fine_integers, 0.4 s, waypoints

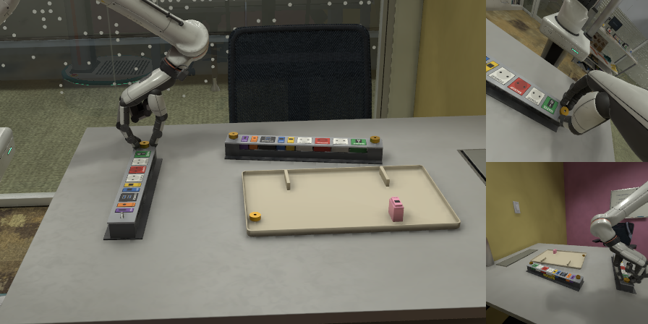R 526 134 67, 0 0 -100, -100 10 0, 22, tips 20 44 176, 33 87 178, 9 87 178, -14 60 80, -31 59 72. Base. Camera 624 -1525 741, 9 91 -41, 99 -11 -2
52599,13376,6676,21047,-23244,-11,2181,2023,4417,17625,3332,8743,17784,908,8712,17785,-1418,6016,7958,-3122,5949,7242,0,0,0

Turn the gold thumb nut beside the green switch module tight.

52571,13551,6601,28122,-13897,60,2678,2026,4306,17624,3335,8979,17789,912,9045,17790,-1418,5816,8358,-3122,5849,7442,9,3,-1
